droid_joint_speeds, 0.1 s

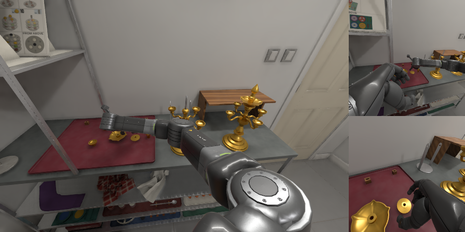R joints 71 28 -70 66 25 -98 134, 648 -317 86, 43 -5 -90, -8 -100 1, 39, tips 16 9 122, 15 83 119, 6 44 73, -10 40 65, -21 39 59. L joints 82 56 -55 101 122 -63 17, 438 125 365, -30 -63 -71, -78 59 -20, 40, tips 15 -20 124, 21 -74 125, 4 -74 125, -12 -75 122, -27 -77 109. Torso joints 324. Base. Head -47 33. Camera 64 -64 585, 56 -61 -56, -73 -68 2

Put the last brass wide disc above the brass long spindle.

[-0.17, 0.12, -0.03, 0.17, -0.30, 0.09, 0.45, 0.55, -0.015, -0.007, 0.005, 0.000, 0.000, 0.000, 0.000, 0.000, 0.000, 0.000, 0.000, 0.000, 0.000, 0.000, 0.000, 0.00, 0.00, 0.00, 0.00, 0.00, 0.00, 0.00, 0.59, 0.000, 0.000, 0.000, 0.000, 0.000, 0.000, 0.000, 0.000, 0.000, 0.000, 0.000, 0.000, 0.000, 0.000, 0.000, 0.000, 0.000, 0.000, 0.00, 0.00, 0.00]
